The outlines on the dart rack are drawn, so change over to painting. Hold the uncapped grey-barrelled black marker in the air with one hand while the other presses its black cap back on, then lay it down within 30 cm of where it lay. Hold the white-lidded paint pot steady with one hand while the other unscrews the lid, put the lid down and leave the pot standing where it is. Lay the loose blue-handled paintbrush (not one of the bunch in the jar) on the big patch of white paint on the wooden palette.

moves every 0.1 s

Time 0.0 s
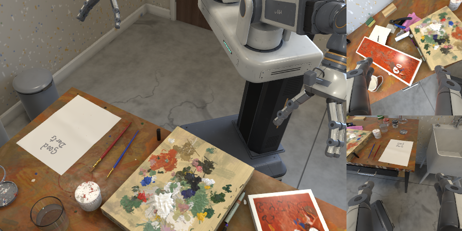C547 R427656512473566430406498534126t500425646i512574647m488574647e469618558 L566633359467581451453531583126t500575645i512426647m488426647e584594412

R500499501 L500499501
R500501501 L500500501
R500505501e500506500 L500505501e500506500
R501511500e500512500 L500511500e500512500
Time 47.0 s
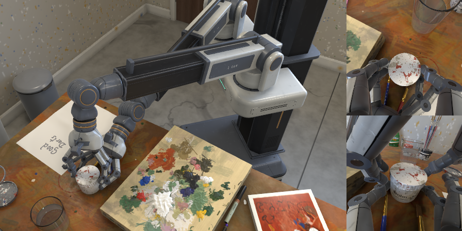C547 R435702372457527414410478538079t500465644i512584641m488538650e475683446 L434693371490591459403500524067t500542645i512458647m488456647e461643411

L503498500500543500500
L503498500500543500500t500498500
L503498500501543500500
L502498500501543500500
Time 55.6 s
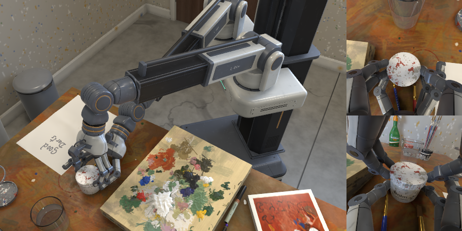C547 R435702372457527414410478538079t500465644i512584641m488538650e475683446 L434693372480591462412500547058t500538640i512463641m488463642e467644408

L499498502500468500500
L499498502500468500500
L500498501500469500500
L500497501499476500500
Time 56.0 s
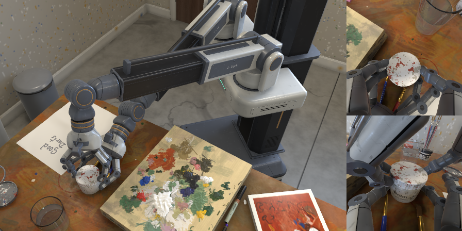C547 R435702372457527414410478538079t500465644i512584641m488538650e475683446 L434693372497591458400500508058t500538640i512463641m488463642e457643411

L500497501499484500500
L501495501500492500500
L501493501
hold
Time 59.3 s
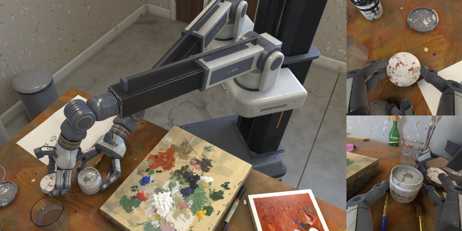C547 R435702372457527414410478538079t500460644i512573645m488539648e475683446 L407701370455584468453509588058t500538640i512462641m488463642e455654404

Ri500485501 L501504501
Rt500492501i500487500 L501504501
Ri500488500 L501498501t500477493
Ri500487500
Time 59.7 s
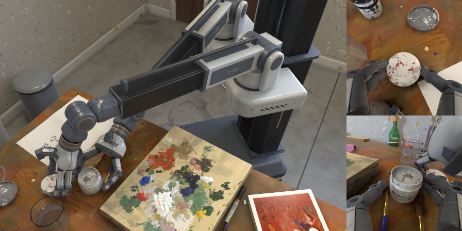C547 R435702372457527414410478538080t500452645i512554646m488544647e475683446 L407702370455583468453508588058t500538640i512462641m488463642e455655404

Rt500499501i500499501m500499500
Rt500504501i500500501m500496499
Rt500505500i500501500m500496498
hold
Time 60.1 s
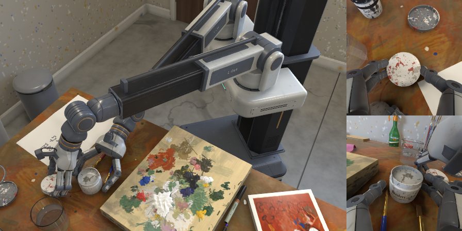C547 R435702372457527414410478538076t500453646i512551647m488541646e475683446 L407702370455584468453509588058t500538640i512462641m488463642e455655404

Rt500504500i500498500m500498499
Rt500515499i500489500m500491499
Rt500502498i500495500m500502499 Lt500478494
R502497506499500499500t500504492i500489490m500499494 Lt500489498i500509498m500509498
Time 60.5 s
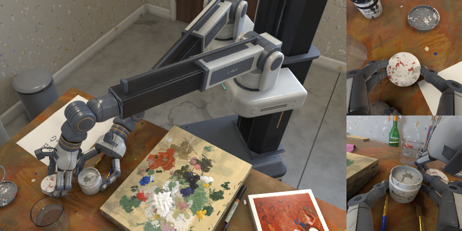C547 R435702372457527414410478538062t500461645i512544647m488538645e475683446 L407702370455584468453509588058t500538640i512462641m488463642e455655404

R504496513498499497500t500497498i500488484m500505500 L500497502t500500501i500500501m500500501
R506496518497499495500t500495502i500490488 L500496502t500501503i500498503m500498503
R507495520497499495500t500509500i500498506m500495501 L500495501t500502504i500498505m500498505
R507495518497499496500t500525494i500498510m500484497 L501493501t500503503i500497504m500497504
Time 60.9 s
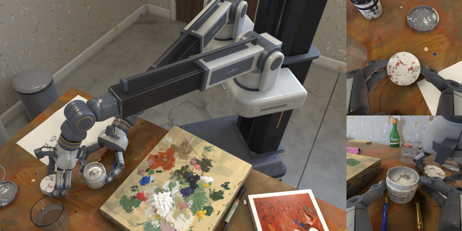C547 R437701378459527413409485538064t500457644i512535636m488541644e476682453 L407702370455584468453509588064t500540643i512459644m488460644e455654404

R506496515497498496500t500532489i500491508m500478495 L501491501i500498503
R504497510t500523492i500480499m500483496 L501486501t500502501i500498501m500498501
Rt500519492i500477495m500481494 L502480502t500503500i500498500m500498500
L504476503t500503501i500498500m500497500
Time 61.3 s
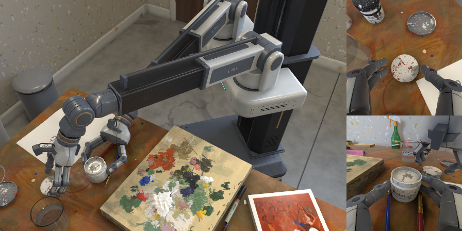C547 R439700382462526411408490537055t500466641i512540645m488537643e477682458 L407696370455584468453509588069t500543645i512457647m488457647e455650404

R500498500m500482495 L505476504i500498500
R500498499t500521493i500481496m500484496 L506476504501499500500
R500498498 L508478505502497500500t500501500
R501498495 L511480507503495500500
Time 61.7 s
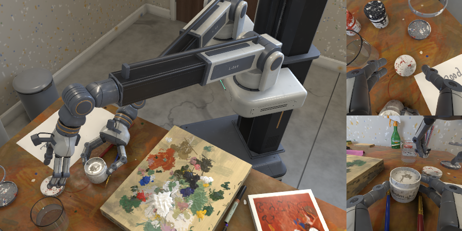C547 R438700382462526411408489537055t500465640i512538644m488535642e476682457 L410687372456584468452507587074t500546646i512455647m488455647e457642405

R502498492 L514483509504494499500
R502498490500500499500 L516485509505494499500
R502498489 L517486509505493499500
R503498489 L517487510505492499500
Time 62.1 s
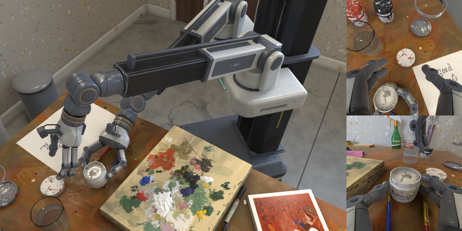C547 R438700377462526411408490537055t500465640i512538644m488535642e476682453 L416681375460587470444502583074t500546645i512455647m488455647e461635407

R503498489 L517487510506492499500
R502498489 L517488510506492500500
R502498489 L517488510505492500500
R502498489 L515489509505493499500
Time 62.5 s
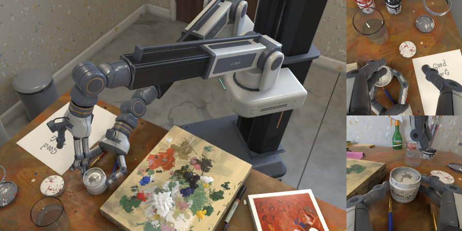C547 R439700372462526411408490537055t500465640i512538644m488535642e476682448 L424677379464589473434496575074t500546645i512455647m488455647e465630410

R502498489 L513491508504495499500
R502498492 L509493505503497499500
hold
hold
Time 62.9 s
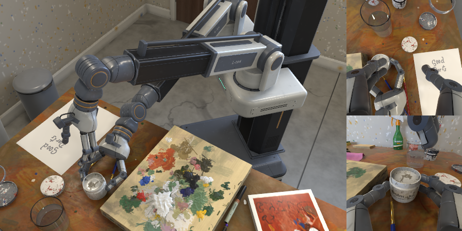C547 R439700368462526411408490537055t500465640i512538644m488535642e476682444 L427675381466591475430494571074t500546645i512455647m488455647e467628410

hold
hold
hold
hold
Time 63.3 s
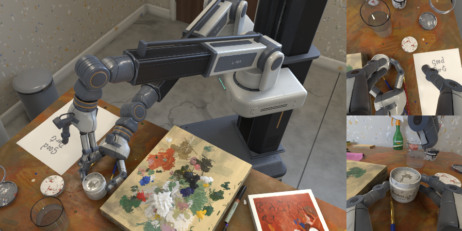C547 R439700369462526411408490537055t500465640i512538644m488535642e476682444 L427675381466591475430494571074t500546645i512455647m488455647e467628410

hold
Rt500515496i500486497m500490498
Rt500505499i500496499m500497499
R500499502t500499501i500501501m500501501
R501499503
R504499510
